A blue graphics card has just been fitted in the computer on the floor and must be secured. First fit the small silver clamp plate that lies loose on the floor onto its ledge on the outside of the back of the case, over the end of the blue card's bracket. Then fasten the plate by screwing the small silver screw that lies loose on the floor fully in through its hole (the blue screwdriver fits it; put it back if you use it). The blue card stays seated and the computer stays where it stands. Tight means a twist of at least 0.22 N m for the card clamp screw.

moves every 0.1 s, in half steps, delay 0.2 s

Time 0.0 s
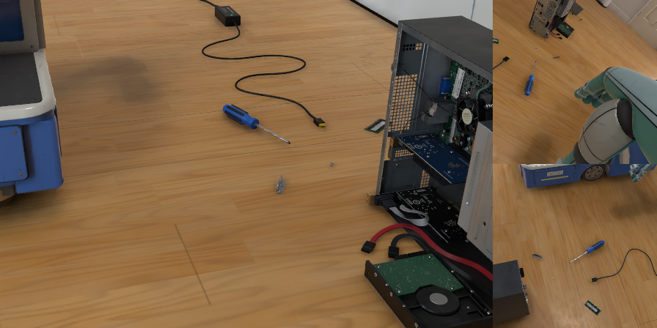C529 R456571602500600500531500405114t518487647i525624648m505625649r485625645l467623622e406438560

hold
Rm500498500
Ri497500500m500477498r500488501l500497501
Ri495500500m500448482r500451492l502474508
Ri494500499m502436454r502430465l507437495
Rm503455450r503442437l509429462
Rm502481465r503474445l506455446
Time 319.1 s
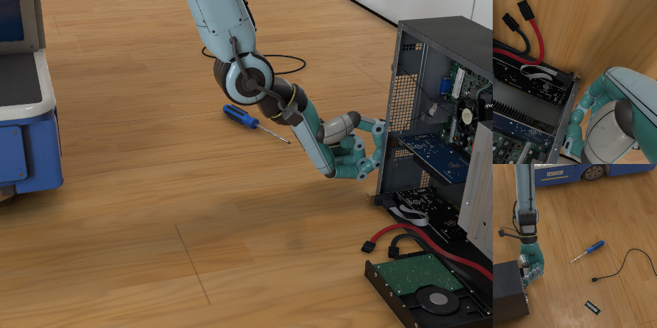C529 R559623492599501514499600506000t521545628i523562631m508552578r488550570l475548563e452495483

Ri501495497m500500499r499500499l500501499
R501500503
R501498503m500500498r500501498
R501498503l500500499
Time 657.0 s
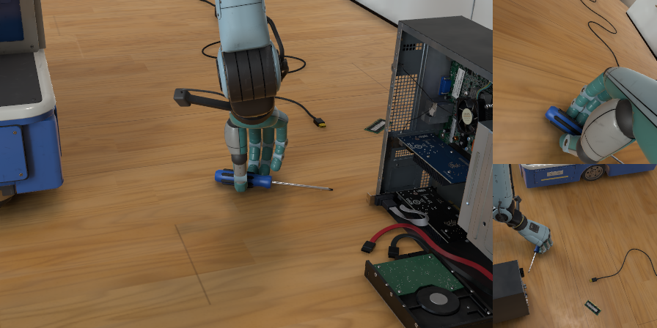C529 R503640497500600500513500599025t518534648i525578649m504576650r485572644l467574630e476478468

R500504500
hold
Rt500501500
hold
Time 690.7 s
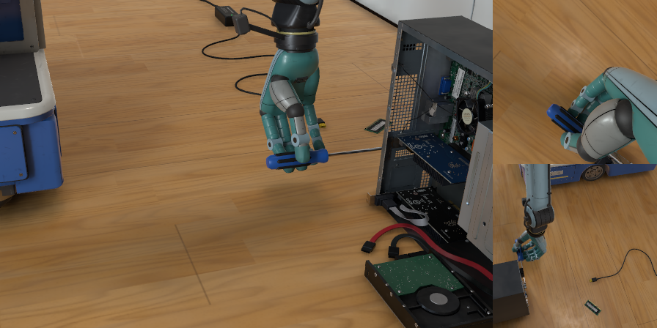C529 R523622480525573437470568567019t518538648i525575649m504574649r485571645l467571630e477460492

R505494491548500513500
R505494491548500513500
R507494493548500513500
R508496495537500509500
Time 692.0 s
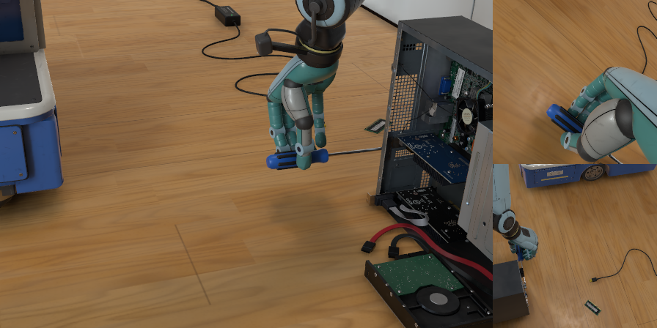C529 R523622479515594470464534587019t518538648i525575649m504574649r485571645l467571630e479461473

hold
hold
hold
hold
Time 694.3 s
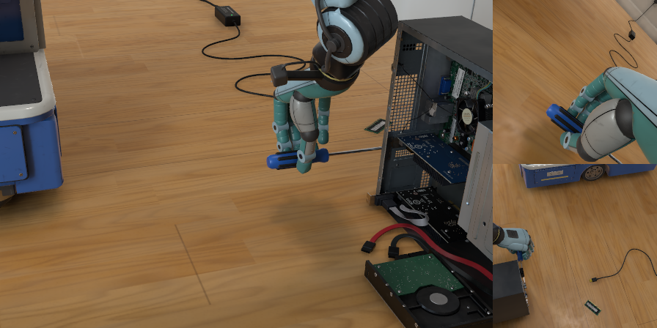C529 R523622479504600505462497593019t519538648i526575650m504574649r485571644l467571630e475476459

hold
hold
hold
hold
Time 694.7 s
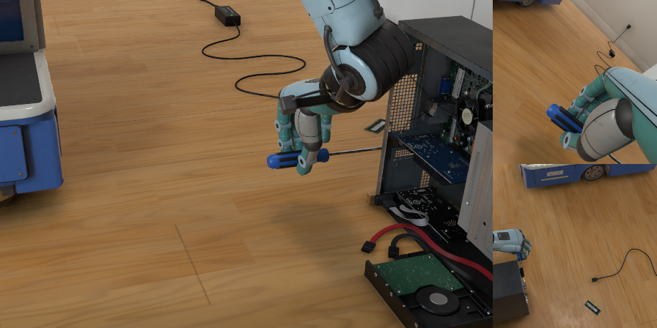C529 R523622478500598519462482591019t519538648i526575650m504574649r485571644l467571630e470488455

hold
R497498498
R492498498
hold
hold
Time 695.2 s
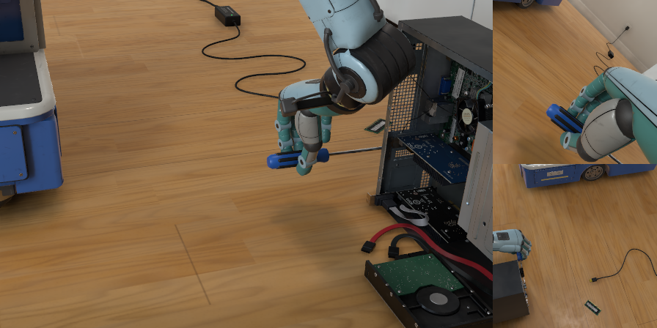C529 R523622478500598519462482591019t518538648i526575650m504574649r485571645l467571630e470487455

hold
hold
R499498502486500496500
R499498506470500491500
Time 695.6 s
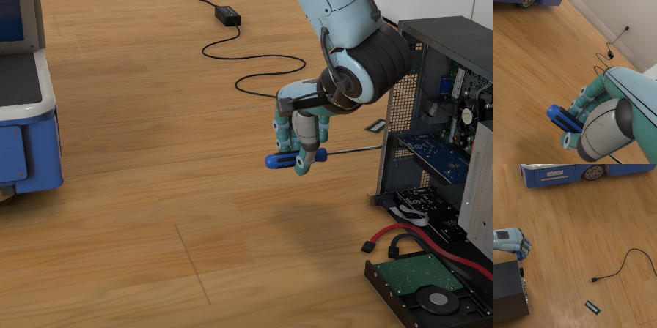C529 R522622478500598519463482591019t518538648i525574649m504574649r485571645l467571630e470487455

R496496510456500487500
R495496511451500484500
R495496509448500485500
R495496511448500485500
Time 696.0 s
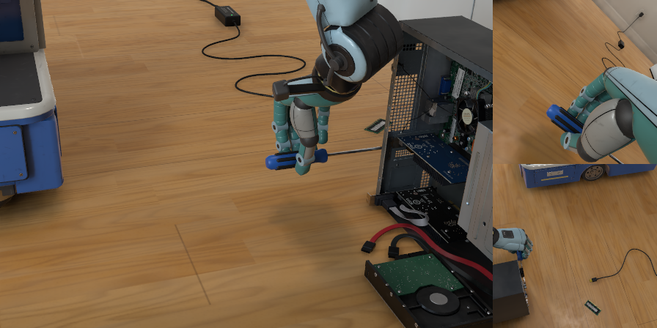C529 R522622478505600501462501593019t518538648i525574649m504574649r485571645l467571630e475474460

R496498510448500485500
R495500511448498485500
R496502510448498485500
R495502511448498485500
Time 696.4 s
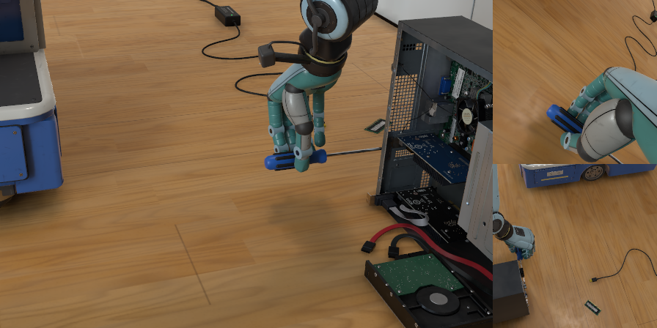C529 R522622478513596475464529589019t518538648i525574649m504574649r485571645l467571630e478462470

R498502511451500484500
R498502511453500485500
R500502512456500484500
R500504512457500485500e480514575
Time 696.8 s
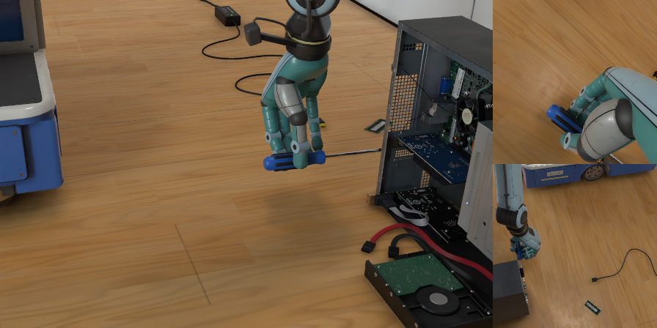C529 R522622478521585451467553578019t518538648i525574649m504574649r485571645l467571630e479458482

R500506512456500484500e464530574
R499506509453500485500e450544573
R502506508449500483500
R499506506447500484500
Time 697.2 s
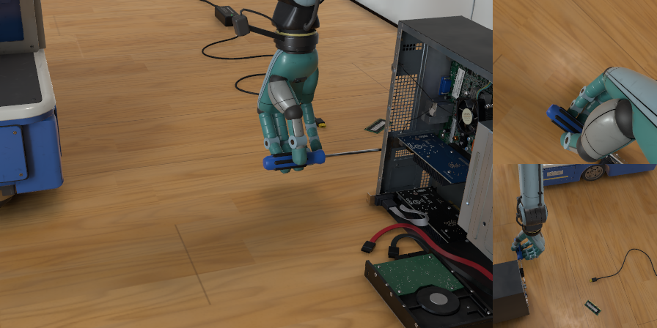C529 R522622479526570433471572563019t518538648i525574649m504574649r485571645l467571630e475461493

R501506506446500481500
R501506506446500481500
R502508504446498481500
R501508503446498481500
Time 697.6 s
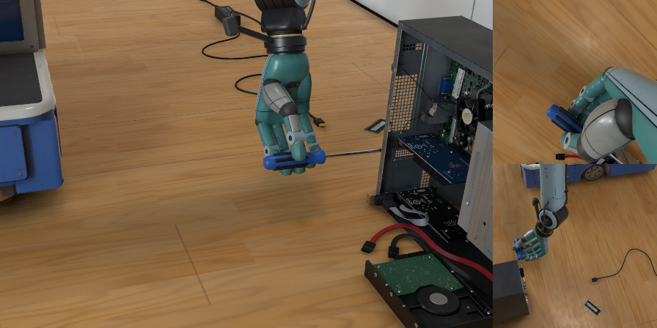C529 R522622479531547417478588542019t518538648i525574649m504574649r485571645l467571630e467472503

R501506503451500484500
R501504503465500488500
R499500502
hold
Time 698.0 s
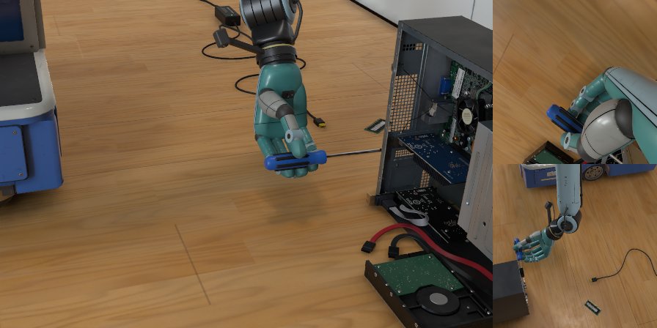C529 R522623479534523409485597519019t518538648i525574649m504574649r485571645l467571630e460486510

hold
hold
R500500500
hold
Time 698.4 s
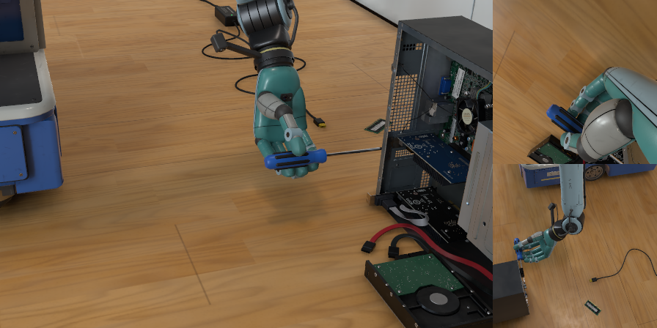C529 R522622479534519408487598515019t518538648i525574649m504574649r485571645l467571630e459488511

R503500502
hold
R502500504
hold
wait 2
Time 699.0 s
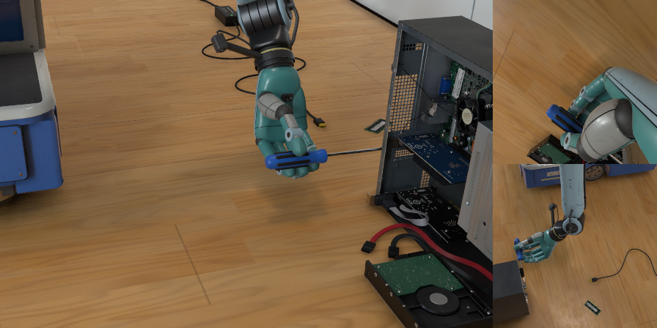C529 R522622480534519408487598515019t518538648i525574649m504574649r485571645l467571630e459488511

R503500499
hold
hold
hold
R502498501
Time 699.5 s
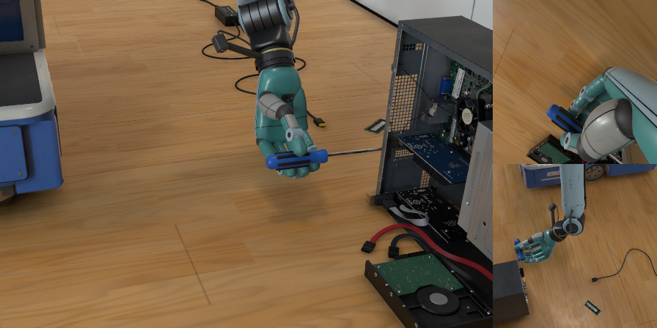C529 R522623480534519408487598515019t518538648i525574649m504574649r485571645l467571630e459489511

R501498503
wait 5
R502500501
hold
R503498499
R503498499
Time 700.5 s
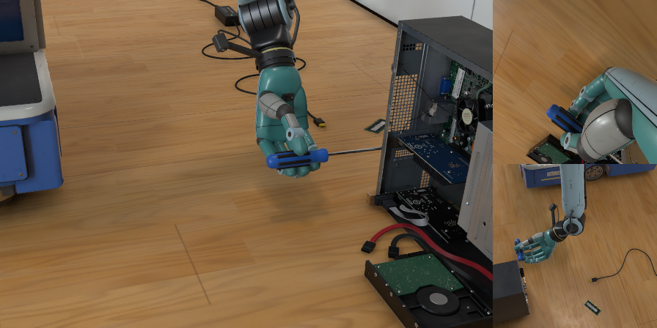C529 R523622480534519408487598515019t518538648i525574649m504574649r485571645l467571630e459489511

hold
hold
R502496501514500504500
R503494499528500508500
R504490498539500512500
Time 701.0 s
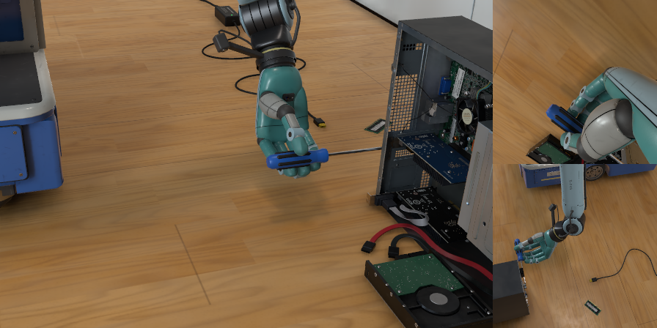C529 R523623480534520408486598516019t518538648i525575649m504574649r485571645l467571630e459488511

R502490497545500514500
R503488495547500515500
R503488495549500516500
R504488493549500516500
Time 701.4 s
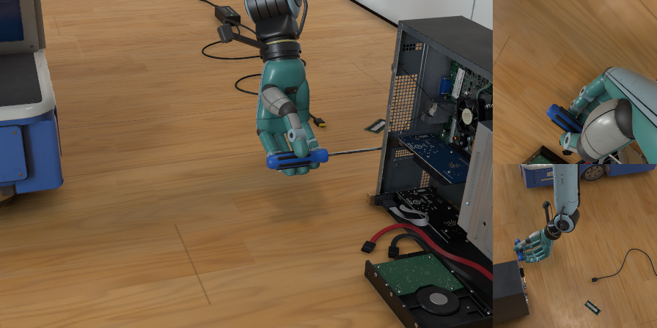C529 R523622480533541415480591536019t518538648i525575650m504574649r485571645l467571630e465475506

R504490493545502514500
R504492493534502509500
hold
R504496498
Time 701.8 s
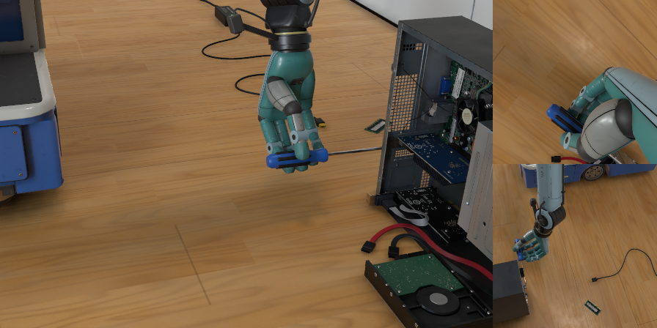C529 R523622480529562427473578556019t518538648i525575649m504574649r485571644l467571630e472465498

R503498499504500500500
hold
hold
hold
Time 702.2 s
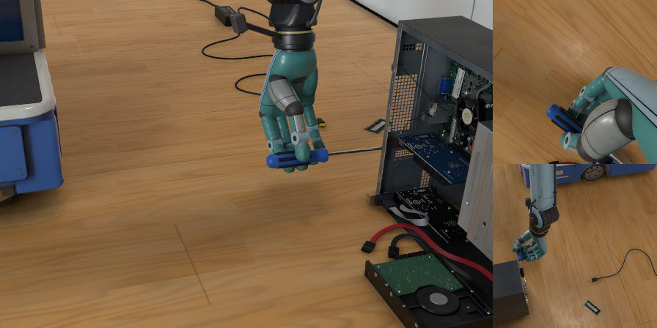C529 R523622480528565430472576559019t518538648i525574649m504574649r485571645l467571630e474463496

R497498498
R492498498
hold
hold
hold
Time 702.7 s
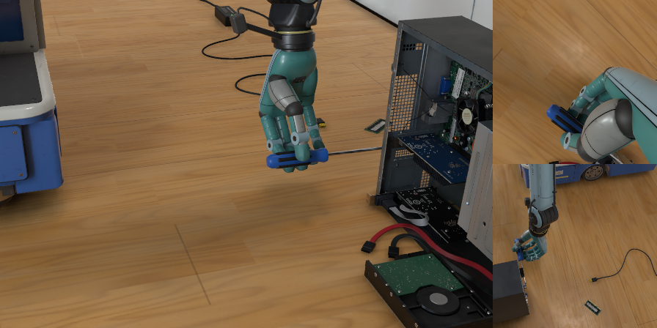C529 R522622480528565430473576559019t518538648i525574649m504574649r485571645l467571630e473463496

hold
hold
R501500498
hold
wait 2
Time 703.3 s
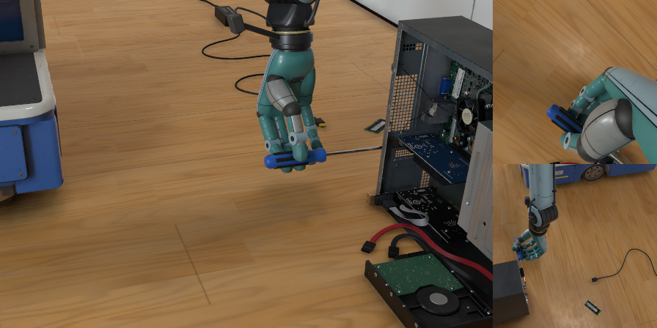C529 R522622479528565430473576559019t518538648i525574649m504574649r485571645l467571630e473463496

R502500501
hold
R502500501
hold
Rt500513496i499492497r501499500
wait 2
R503498499t500515496i499491498m500494498r500498499
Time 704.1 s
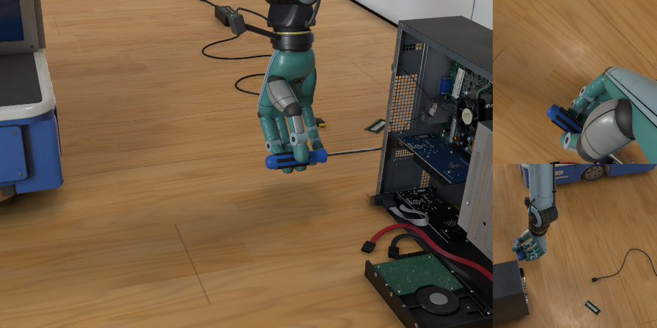C529 R522622479528565430473576559019t518538648i525574649m504574649r485571645l467571630e473463496

Rt500517495i500490497
Rt500518495m501494497
Rt500517495
Rt500516495i499491497
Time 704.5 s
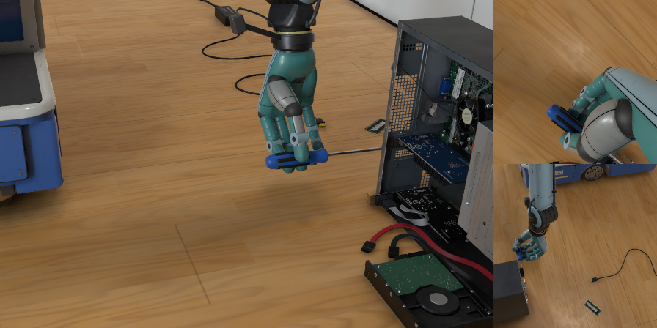C529 R523622479528565430473576559018t518538648i525574649m504573649r485571644l467571630e474463495

hold
hold
R502500501
hold
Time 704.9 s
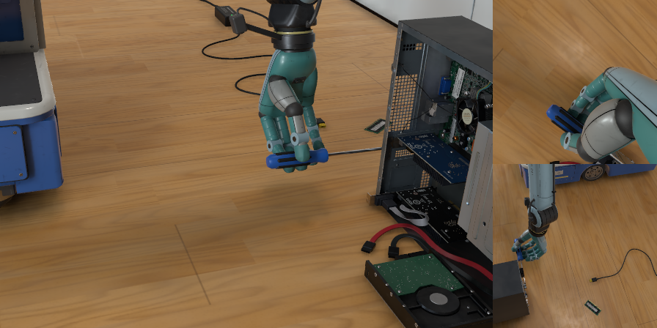C529 R523622479528565430473576559018t518538648i525574649m505573649r485571644l467571630e474463495

R503500502
hold
hold
hold
hold
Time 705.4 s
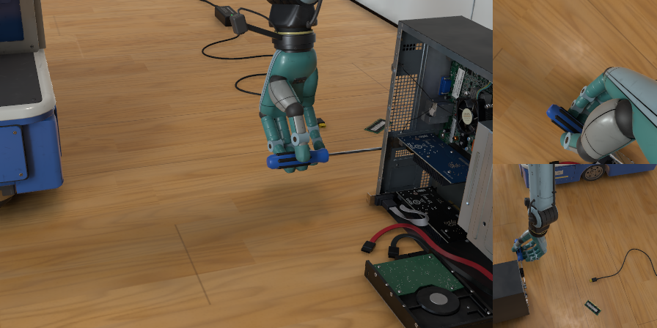C529 R523622479528565430472576559018t518538648i525574649m505573649r485571644l467571630e474463496

R503496499514500504500t500517495
R502494497527500510500
R504492493539500512500
R504492490544500513500
R504494490547500512500
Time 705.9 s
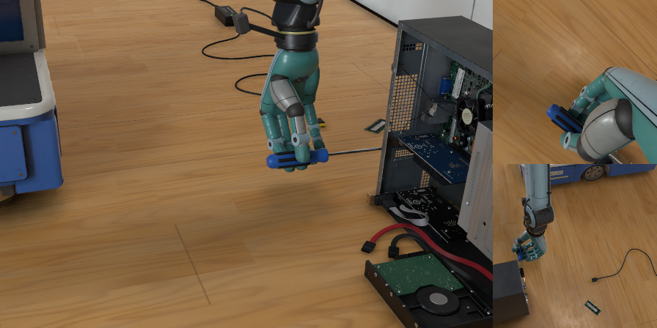C529 R523622480525573437470568567018t518538648i525574649m505573649r485571644l467571630e477460491

R504494490548500513500
R505496491548500513500
R507496493548500513500
R506496494539500510500
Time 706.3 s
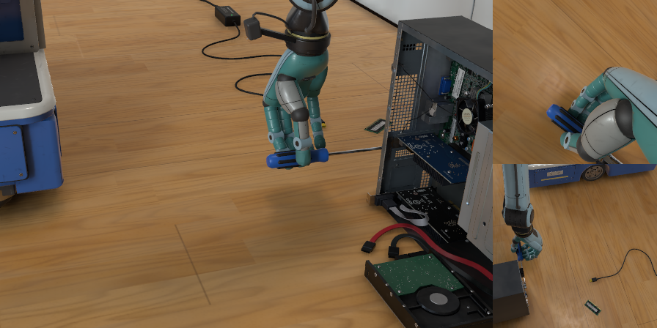C529 R523622479519587455465549580018t518538648i525574649m505573649r485571644l467571630e479459480

hold
hold
hold
hold
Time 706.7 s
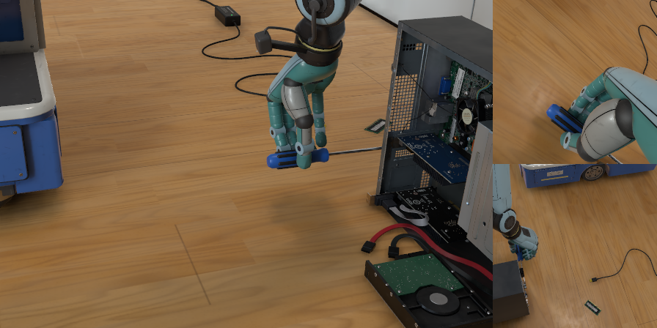C529 R523622479515594470464533587018t518538648i525574649m505573649r485571644l467571630e478461473

hold
R497498501
R492498498
hold
hold
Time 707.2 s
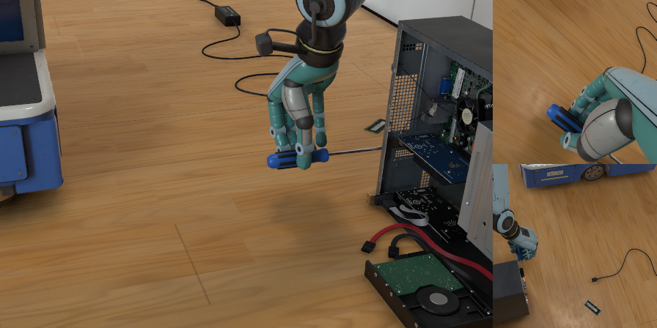C529 R523622479515594471464533587018t518538648i525574649m505573649r485571644l467571630e478461473

hold
hold
hold
R500500500
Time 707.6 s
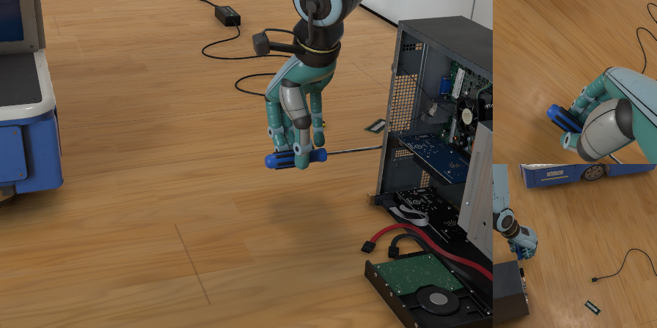C529 R522621479515594471464533587018t518538648i525574649m505573649r485571644l467571630e478461472

R502502501
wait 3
Rm500495499
hold
hold
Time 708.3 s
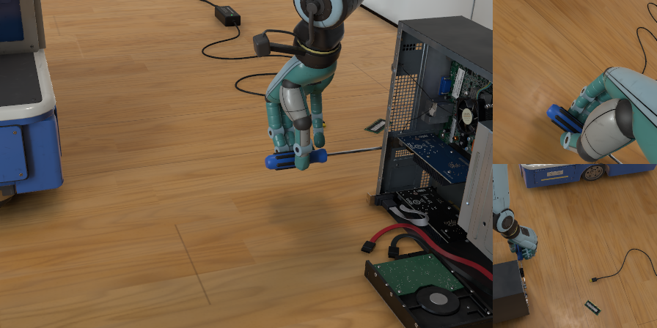C529 R522622479515594471464533587018t518538648i525574649m505573649r485571644l467571630e478461472

hold
R502498501
Rt500515496i500492498r500499500
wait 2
Rt499514496i500492498m500495498
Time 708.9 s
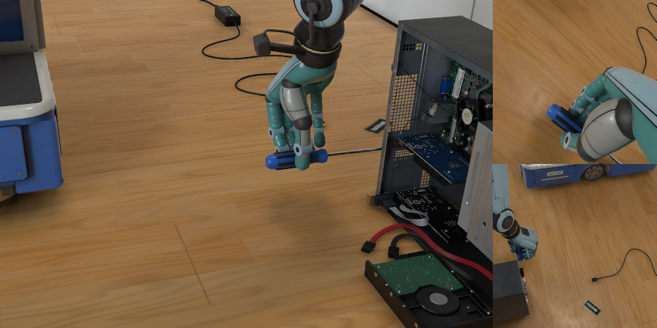C529 R522622479515594471464533587018t518538648i525575649m504573650r485571645l467571630e478461472

Rt499513496i500493498
Rt499512497m500496498
Rt499511497i500494498
R502500501
hold
R503500502t500512496
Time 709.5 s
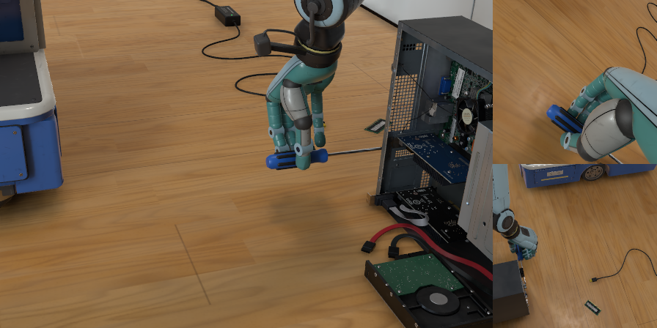C529 R523622479515594471464533587019t518537648i525574649m504574649r485571645l467571630e478461472

R504498500
R504498500t500513496i500493498
Rt500516496i499492498m501495498
Rt500518495i499491497m501494498
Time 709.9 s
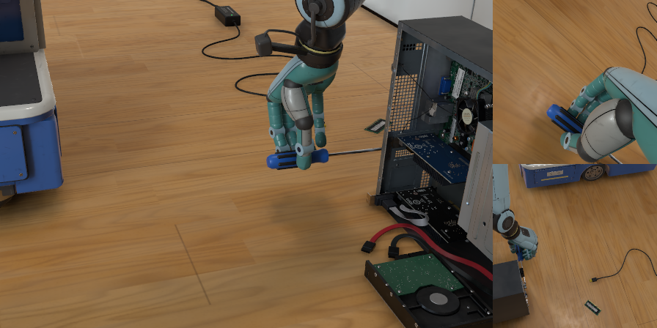C529 R523622479515594471464533587019t518538648i525575649m504574649r485571645l467571630e478462473

Ri499490497r500498499
Rt500517495
Rt500515495i500491497
R502498501502500501500t500514496i500492498m500495498
R504498498514500504500r501499500
R503498495527500510500
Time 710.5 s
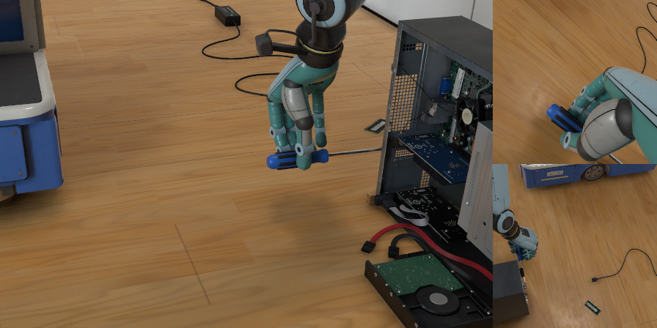C529 R523622479515594471463533587018t518538648i525574649m505574649r485571644l467571630e478462473

R505498491538502511500t499514496
R506498490544502513500t499513496i499493498
R506498490548502513500
R505498489548500513500t499512496
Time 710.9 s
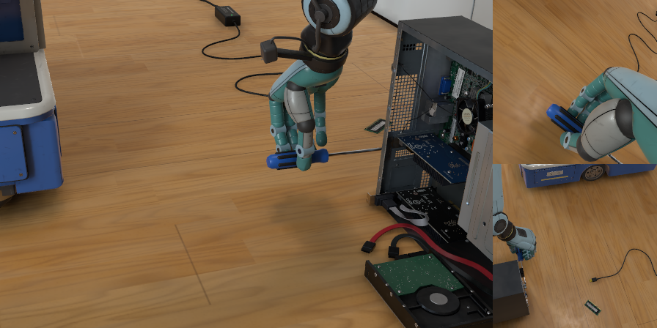C529 R523622479511598483462520591018t518538648i525575649m504574650r486571645l467571630e477467466

R506498490548500513500i500493498
R506498490547500512500
R505498491534500509500t499515496i500492498
R503498495t500516495i499491497
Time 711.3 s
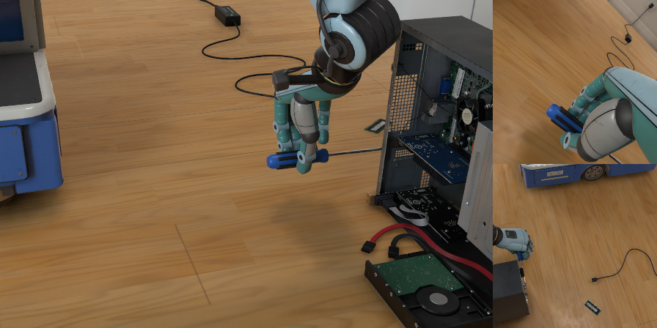C529 R523622479503600508462494592019t519538648i525575649m504574649r486571645l467571630e472481458

Rt500517495m500494498
hold
Rr500498499
hold
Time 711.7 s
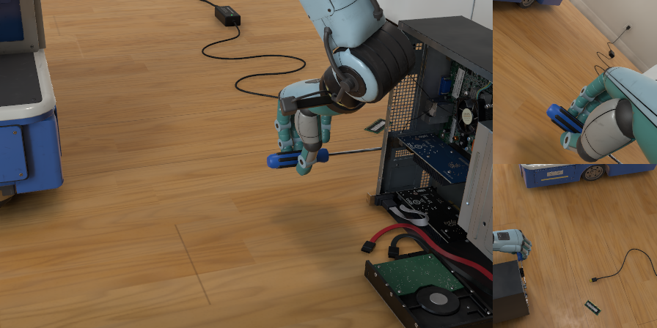C529 R523622478500598519462482591018t519538648i525575649m504574650r486571645l467571630e469488455

hold
R497498498
R492498498
hold
hold
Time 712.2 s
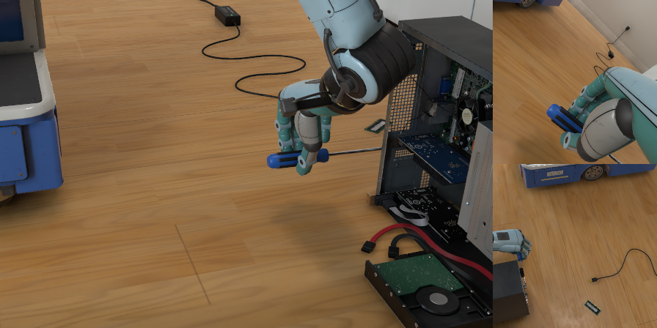C529 R523622478500598519462482591018t518538648i525575649m504573650r486571644l467571630e470488455

hold
R498500499
Rt499516496r500499500
hold
hold
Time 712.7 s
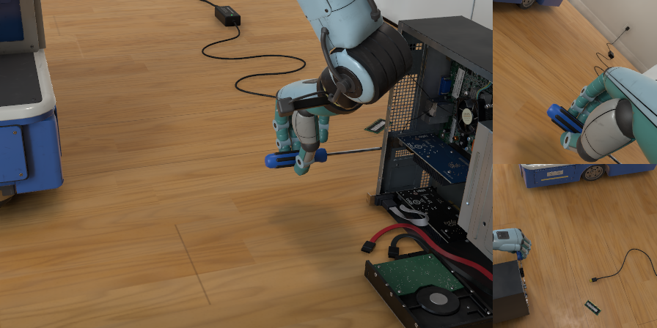C529 R522622478500598519462482591018t518538648i525575649m504573650r486571644l467571630e470487455

R500500504486500496500t500515495i500493498m501495498
R499498506470500491500t500513496
R496498510456500487500t499512496i500494498m501496498
R496496510451500484500
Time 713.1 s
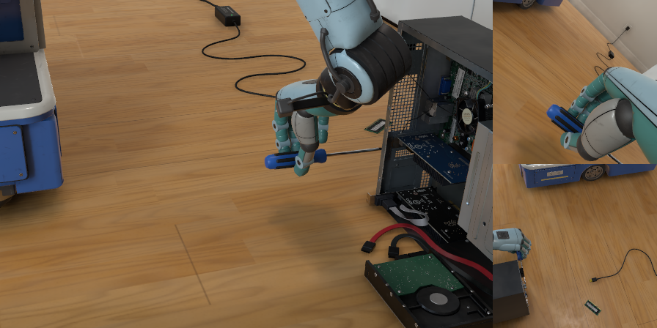C529 R522622478501599517462485591018t518538648i525575649m504574650r486571645l467571630e471483456

R494496510449500483500i500494499
R495496511448500485500t500515496i500493499m500495498
R495498511448500485500t500517495i500492498m500494498
R496500510448500485500
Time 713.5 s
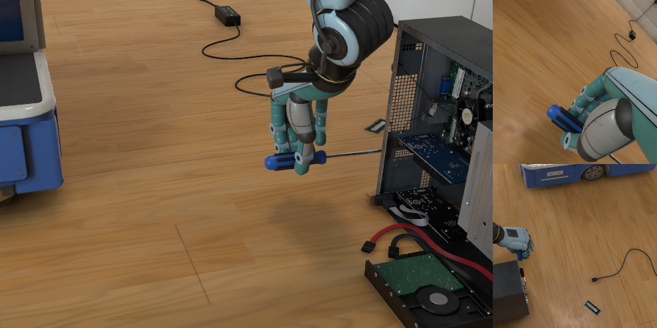C529 R522622478507600495463508592019t518538648i525575649m505574649r486571645l467571630e475471462

R496500510448500485500t500515496
R498500511448500485500t500514496i500493498
R498500511450498486500t500513496m501495498
R500502512453498485500i500494498
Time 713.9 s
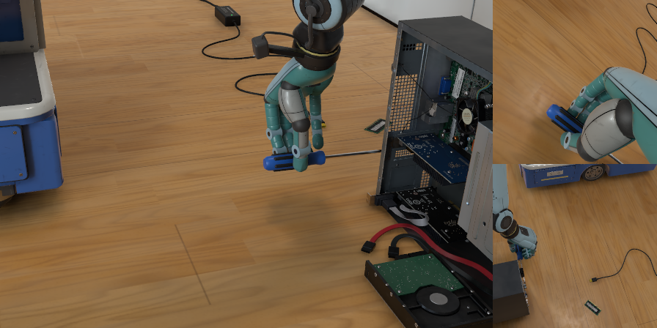C529 R522622478516592465465539585018t518538648i526574649m504574650r486571645l467571630e478460476

R500502512456498484500t500512496
R500504512457500485500m500495498e480514575
R498506511456500484500t500514496e463530571
R499506509453500485500t501517495i499492498m500494498e449546572
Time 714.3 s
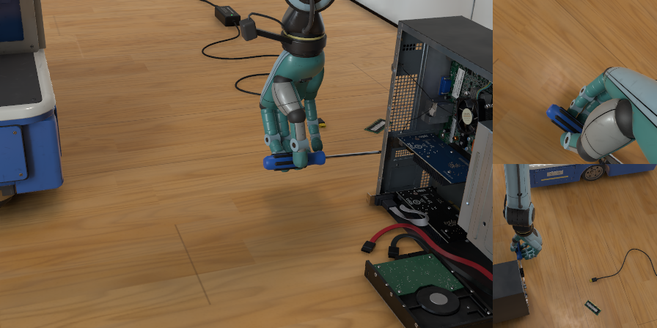C529 R522622478523579444468561573019t518538648i526575649m505574650r486571645l467571630e478459488

R500506507449500483500t501518494m500494497e444558571
R501506506448500482500i499491497
R503506507446500481500t500517495
R501508506446500481500
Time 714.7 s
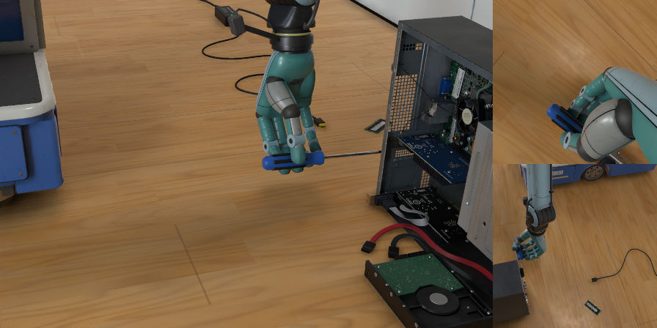C529 R521622479528562427473578556018t519539648i525575649m504574649r486571645l467571630e470466498

R501506506446500481500t501518494i500489497m501493497r500498499
R500508504446498481500t501519494
R501506503451498484500
hold
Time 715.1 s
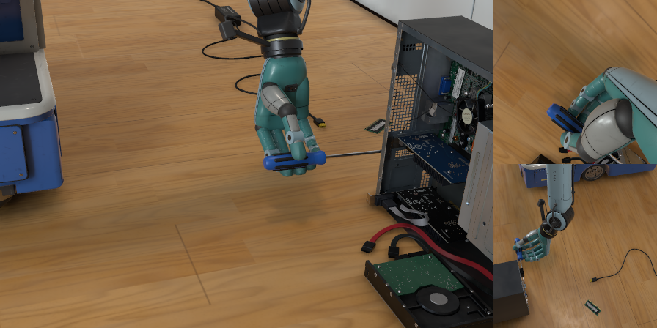C529 R522623479532538413481592533018t519538648i526575649m504574649r486571645l467571630e462479507

R499502502481500493500
R500498500490500496500
hold
hold
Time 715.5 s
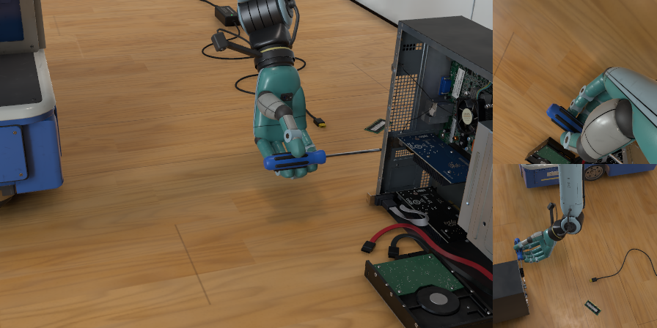C529 R522623480534520408486598517018t519538648i526575649m505574649r486571644l467571630e458488510

hold
R502500501t500518495i499490497m500493498
R503500502
hold
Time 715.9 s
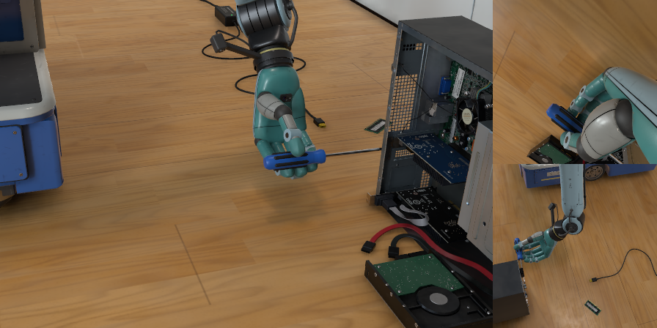C529 R522622479535519408486598515018t519538648i526575649m504574649r486571644l467571630e458489511

Rt500517494i499491497m501494497r500499500
Rt500515495
Rt500514496i499492498m500495498
Rm500494498
